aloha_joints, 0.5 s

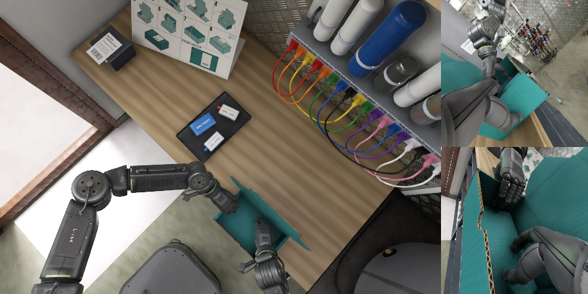R joints 62 32 -85 95 46 -46 28, 537 -24 16, 6 0 -100, 72 69 4, 39, tips 11 13 104, 20 64 105, 6 64 105, -8 34 55, -18 33 50. L joints 66 44 -87 82 120 -47 -76, 520 116 26, 7 -19 -98, 1 98 -19, 4, tips 11 -32 102, 14 -47 103, 3 -48 103, -11 -50 101, -23 -50 92. Torso joints 706. Base. Camera 492 118 1059, 16 15 -98, 70 -72 0
[1.147, 0.761, -1.514, 1.437, 2.100, -0.825, -1.319, 0.04, 0.011, -0.032, 0.102, 0.014, -0.047, 0.103, 0.003, -0.048, 0.103, -0.011, -0.050, 0.101, -0.023, -0.050, 0.092, 1.089, 0.556, -1.489, 1.654, 0.809, -0.811, 0.489, 0.48, 0.011, 0.013, 0.104, 0.020, 0.064, 0.105, 0.006, 0.064, 0.105, -0.008, 0.034, 0.055, -0.018, 0.033, 0.050, 0.706, 0.000, 0.000, 0.000]

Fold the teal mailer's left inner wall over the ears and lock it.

[1.116, 0.751, -1.482, 1.409, 2.141, -0.831, -1.376, 0.00, 0.019, -0.068, 0.079, 0.016, -0.030, 0.094, 0.004, -0.039, 0.099, -0.010, -0.045, 0.100, -0.023, -0.047, 0.091, 1.059, 0.557, -1.492, 1.637, 0.775, -0.770, 0.498, 0.44, 0.019, 0.016, 0.105, 0.020, 0.064, 0.105, 0.006, 0.064, 0.105, -0.008, 0.034, 0.055, -0.017, 0.033, 0.050, 0.705, 0.000, 0.000, 0.000]
